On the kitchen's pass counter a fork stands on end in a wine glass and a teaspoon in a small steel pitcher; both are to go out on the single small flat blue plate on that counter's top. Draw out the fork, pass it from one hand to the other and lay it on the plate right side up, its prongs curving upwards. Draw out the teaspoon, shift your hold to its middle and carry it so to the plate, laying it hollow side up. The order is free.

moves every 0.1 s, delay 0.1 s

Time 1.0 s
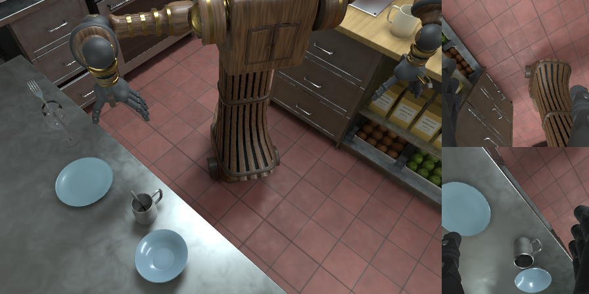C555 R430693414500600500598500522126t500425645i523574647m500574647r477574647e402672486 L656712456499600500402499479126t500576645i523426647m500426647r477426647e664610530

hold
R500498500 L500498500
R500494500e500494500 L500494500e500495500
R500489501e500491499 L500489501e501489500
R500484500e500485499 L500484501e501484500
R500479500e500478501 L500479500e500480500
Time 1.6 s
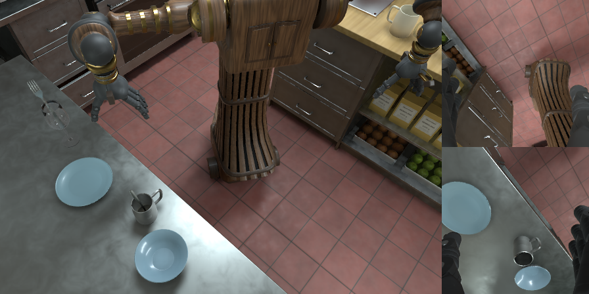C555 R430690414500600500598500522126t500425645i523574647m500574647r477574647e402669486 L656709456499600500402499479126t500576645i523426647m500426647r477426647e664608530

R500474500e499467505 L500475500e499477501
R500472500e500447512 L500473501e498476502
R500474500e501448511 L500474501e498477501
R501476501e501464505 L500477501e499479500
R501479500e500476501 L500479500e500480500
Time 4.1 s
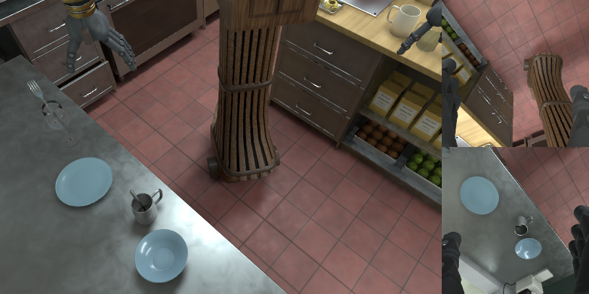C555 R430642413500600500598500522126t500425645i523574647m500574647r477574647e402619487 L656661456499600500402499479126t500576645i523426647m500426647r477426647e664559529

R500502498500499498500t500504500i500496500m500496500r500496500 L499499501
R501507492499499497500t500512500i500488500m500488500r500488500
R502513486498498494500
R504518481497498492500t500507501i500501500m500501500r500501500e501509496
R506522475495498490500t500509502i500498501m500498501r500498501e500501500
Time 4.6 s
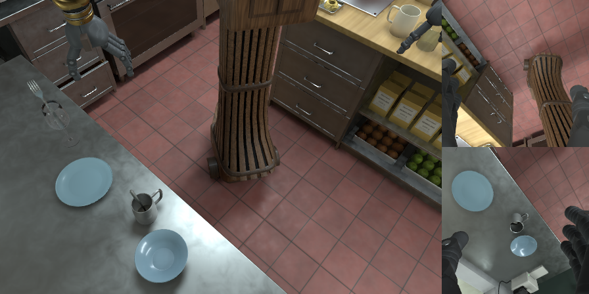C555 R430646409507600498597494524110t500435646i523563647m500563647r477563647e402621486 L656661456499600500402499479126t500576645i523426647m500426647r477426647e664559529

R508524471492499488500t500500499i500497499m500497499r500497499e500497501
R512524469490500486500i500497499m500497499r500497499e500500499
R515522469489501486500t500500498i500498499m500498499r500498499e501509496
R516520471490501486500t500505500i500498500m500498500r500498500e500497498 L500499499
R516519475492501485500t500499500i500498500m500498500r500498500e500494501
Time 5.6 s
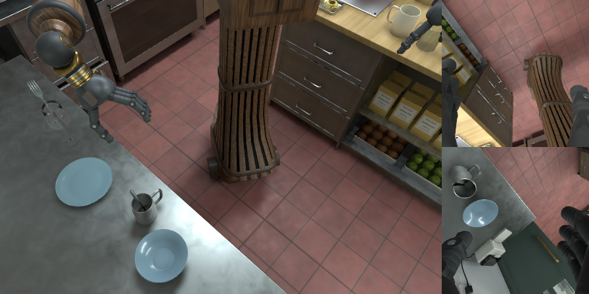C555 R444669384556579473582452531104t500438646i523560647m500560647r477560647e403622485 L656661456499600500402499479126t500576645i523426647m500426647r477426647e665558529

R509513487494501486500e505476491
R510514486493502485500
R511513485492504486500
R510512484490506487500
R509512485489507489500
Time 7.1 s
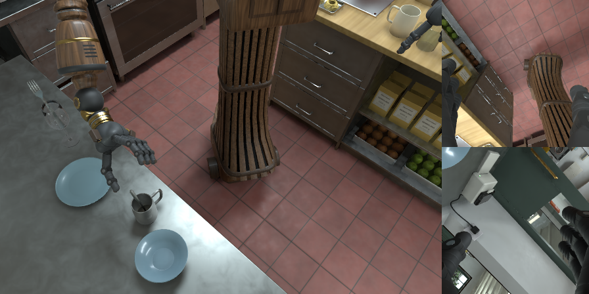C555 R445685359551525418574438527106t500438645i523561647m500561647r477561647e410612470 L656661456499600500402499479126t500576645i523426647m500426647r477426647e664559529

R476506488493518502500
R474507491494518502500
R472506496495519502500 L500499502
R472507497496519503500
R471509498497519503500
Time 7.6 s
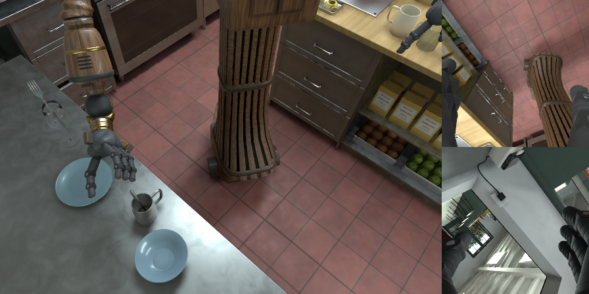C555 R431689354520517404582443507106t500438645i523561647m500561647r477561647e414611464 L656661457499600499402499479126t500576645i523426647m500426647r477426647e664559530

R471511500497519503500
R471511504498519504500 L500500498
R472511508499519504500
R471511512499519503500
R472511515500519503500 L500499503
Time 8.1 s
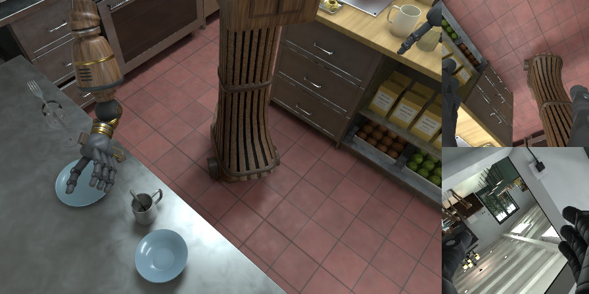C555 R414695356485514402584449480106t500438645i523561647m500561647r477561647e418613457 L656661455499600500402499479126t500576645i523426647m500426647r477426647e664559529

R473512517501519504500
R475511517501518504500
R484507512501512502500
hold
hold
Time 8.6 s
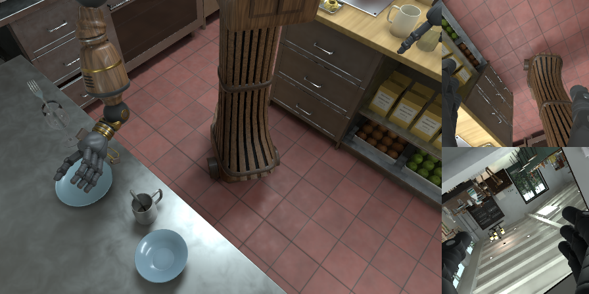C555 R402700363458514410578454457106t500438645i523561647m500561647r477561647e422614452 L656661456499600500402499479126t500576645i523426647m500426647r477426647e664559530

hold
R500499501
L500500501
hold
R501500499
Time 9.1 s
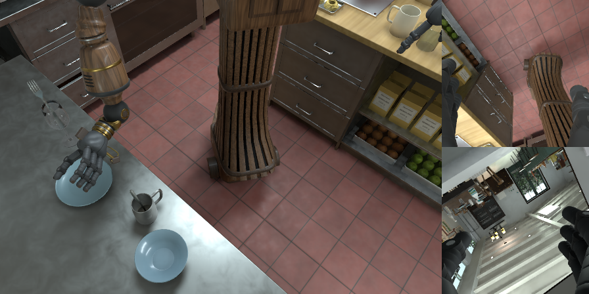C555 R402700364458513410577454457106t500438645i523561647m500561647r477561647e422614452 L656661456499600500402499479126t500576645i523426647m500426647r477426647e665559530

hold
hold
R500499500500499499500
R501498499500498497500
R502498497501497496500
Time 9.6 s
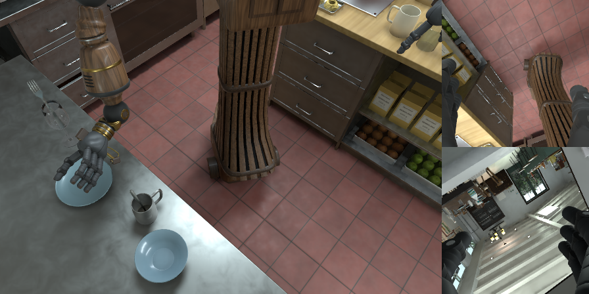C555 R402700363459514410577453458106t500438645i523561647m500561647r477561647e422614452 L656661456499600500402499479126t500576645i523426647m500426647r477426647e664559530

R504498496501496495500
R505497495501496495500
R506497495501495494500
R507497495501494493500
R508497495502493492500
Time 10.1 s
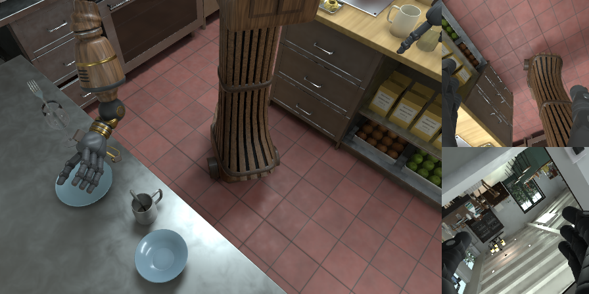C555 R405699361468519407575446463106t500438645i523561647m500561647r477561647e419613456 L656661456499600500402499479126t500576645i523426647m500426647r477426647e664559530

R510496495502492492500
R510496496502492492500
R511496496503491491500
R513496497504491491500
R514496499504491492500
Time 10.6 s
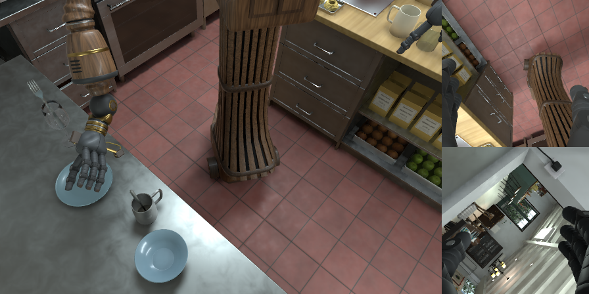C555 R411697358486528405571436471106t500438645i523561647m500561647r477561647e413613464 L656661456499600500402499479126t500576645i523426647m500426647r477426647e664559529

R514497501505490492500
R514498502506490492500
R514499504506490493500
R515500505507490494500
R514502506508491495500
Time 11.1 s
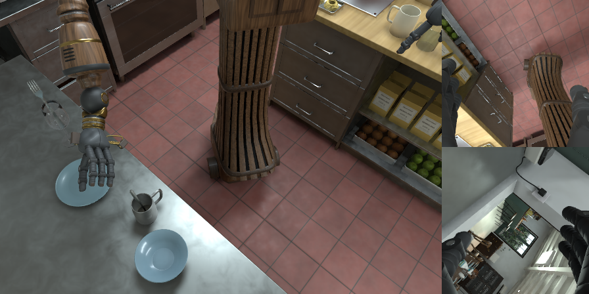C555 R419697359507538408566429476106t500438645i523561647m500561647r477561647e407617475 L656661456499600500402499479126t500576645i523426647m500426647r477426647e664559529

R513503507508492496500
R512504508508492497500
R510506509509493498500
R508507509510494500500e496522513
R506508508510496501500e498524511
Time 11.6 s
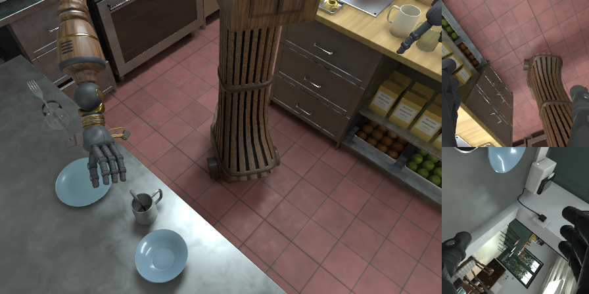C555 R426700363522552417566429473106t500438645i523561647m500561647r477561647e403627485 L656661456499600500402499479126t500576645i523426647m500426647r477426647e664559530

R504509507510498502500
R503510507510499502500
R501509506511500503500
R498509505511502504500
R497508503510503505500
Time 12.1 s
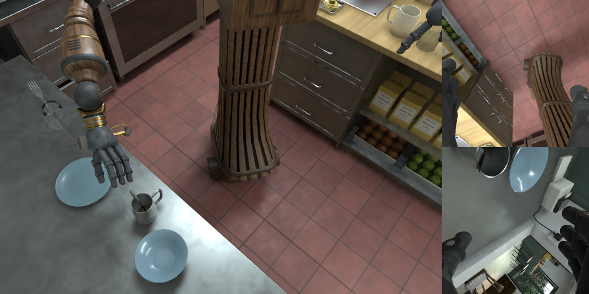C555 R428705367521568430569438462106t500438645i523561647m500561647r477561647e403641489 L656661456499600500402499479126t500576645i523426647m500426647r477426647e664559530

R496507502509505506500
R495505501509507506500
R494503501509508506500
R494501500508509506500
R494499500508510506500
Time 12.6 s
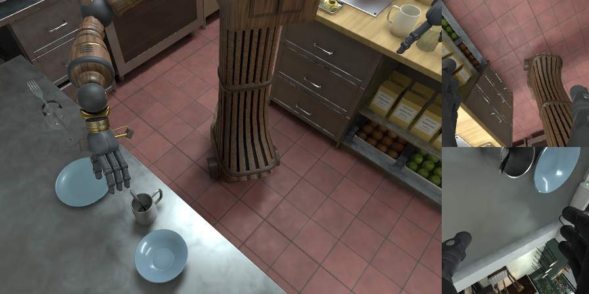C555 R424708368506580441569454444106t500438645i523561647m500561647r477561647e408656487 L656661456499600500402499479126t500576645i523426647m500426647r477426647e664559530

R494497500507511505500
R494495500506512505500
R495493500506512505500
R497491500505512505500
R498490500504512504500
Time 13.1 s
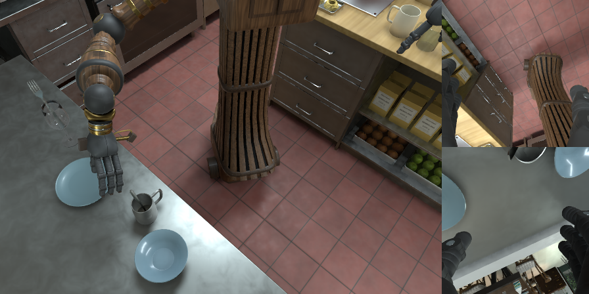C555 R421706368487587452559468426106t500438645i523561647m500561647r477561647e415667480 L656661456499600500402499479126t500576645i523426647m500426647r477426647e664559530

R499490501504512504500
R499489502504512504500
R500488502503512503500
R501488502503511502500
R502489503503510502500
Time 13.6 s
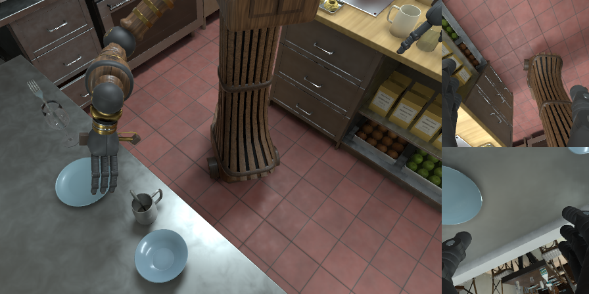C555 R420700368472589463542477412106t500438645i523561647m500561647r477561647e424673472 L656661456499600500402499479126t500576645i523426647m500426647r477426647e664559530

R502490503502509502500
R502491503501508502500
R502491503501507502500
R502492503501506501500
R502494502501504501500
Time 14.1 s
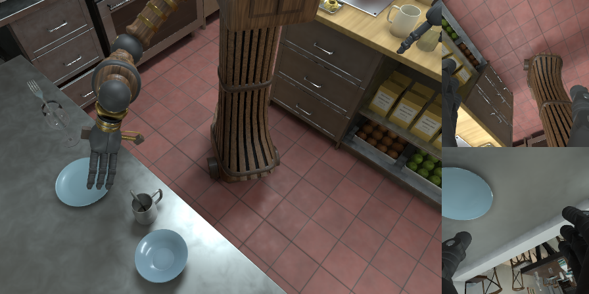C555 R421695370464589471529481406106t500438645i523561647m500561647r477561647e430675466 L656661456499600500402499479126t500576645i523426647m500426647r477426647e664559530

R501496501501503501500
hold
hold
R500500501
hold
hold
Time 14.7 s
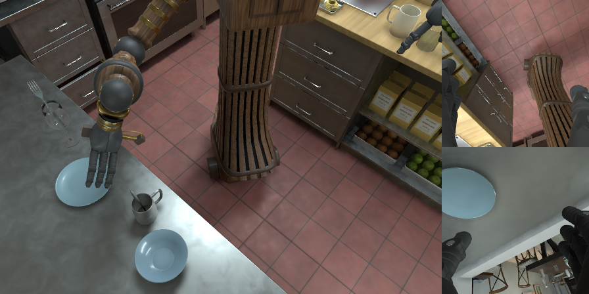C555 R422694370462589473525482405106t500438645i523561647m500561647r477561647e432676464 L656661456499600500402499479126t500576645i523426647m500426647r477426647e664559530

R498501503500501501500
R495503507501502503500
R491507513502504506500
R487510519502505509500
R483513526502507512500
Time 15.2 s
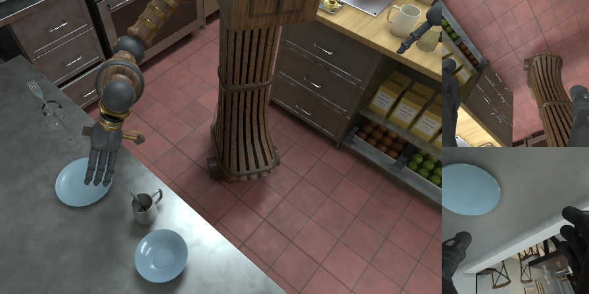C555 R419695374457587476523484404106t500438645i523561647m500561647r477561647e431677466 L656661456499600500402499479126t500576645i523426647m500426647r477426647e664559530

R480516532503508514500
R479518535503508516500
R479518535503509517500
R479517536502509517500
R479518537502508517500
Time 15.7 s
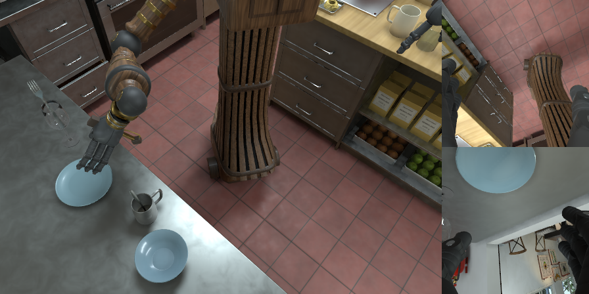C555 R408704391433573487512494401106t500438645i523561647m500561647r477561647e426681479 L656661456499600500402499479126t500576645i523426647m500426647r477426647e664559529

R478518538502508517500
R478519539501508517500
R477519540501507517500
R477519540502506517500
R478519540502506517500
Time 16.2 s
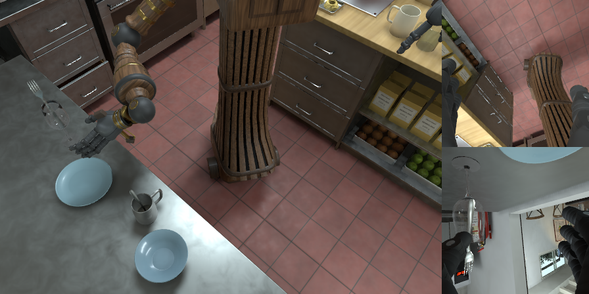C555 R396714412412548500499498400106t500438645i523561647m500561647r477561647e423684494 L656661456499600500402499479126t500576645i523426647m500426647r477426647e664559529

R480519539502505517500
R483516534502504514500
R486513528501503511500
R490509519501501507500
R494505512501501504500 L500500501
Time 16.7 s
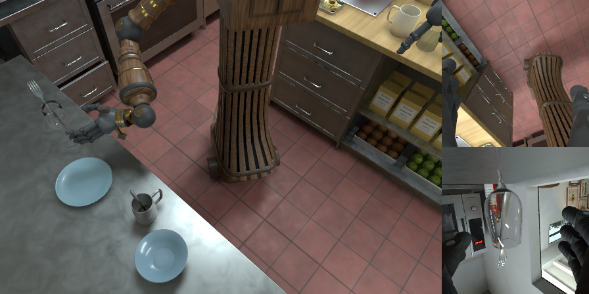C555 R386722431403522509491499400106t500438645i523561647m500561647r477561647e423687507 L656661456499600500402499479126t500576645i523426647m500426647r477426647e664559529

R497501507 L500499501
R499501502500500501500
hold
R500500499
R499499500 L500500499
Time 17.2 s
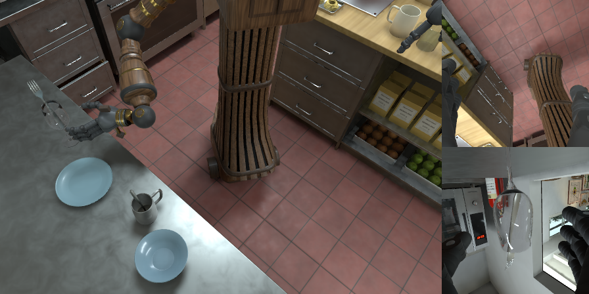C555 R384724434402518509491500400106t500438645i523561647m500561647r477561647e424688509 L656661456499600500402499479126t500576645i523426647m500426647r477426647e664559530

R496500501
R493501502
R488502502 L500499502
R482503501t500505500i500497500m500497500r500497500
R478504501t500506500i500496500m500496500r500496500
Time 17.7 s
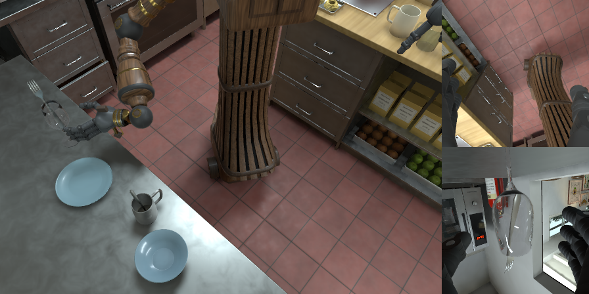C555 R381724435402518509490500400106t500438645i523561647m500561647r477561647e422686509 L656661456499600500402499479126t500576645i523426647m500426647r477426647e664559529

R477504502i500496500m500496500r500496500
R478504503i500496500m500496500r500496500
R481503503i500496500m500496500r500496500
R484503502i500496500m500496500r500496500
R487502501t500502500i500496500m500496500r500496500
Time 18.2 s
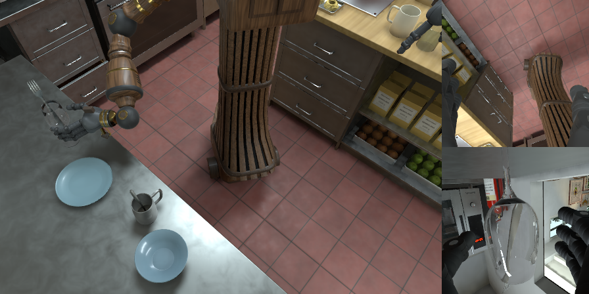C555 R369726436402517509490500400095t500443645i523556647m500556647r477556647e418681508 L656661456499600500402499479126t500576645i523426647m500426647r477426647e664559530

R491501501t500503500i500495500m500495500r500495500
R495501501t500504500i500495500m500495500r500495500 L500500500
Rt500504500i500495500m500495500r500495500
R499500500t500504500i500495500m500495500r500495500
Ri500495500m500495500r500495500
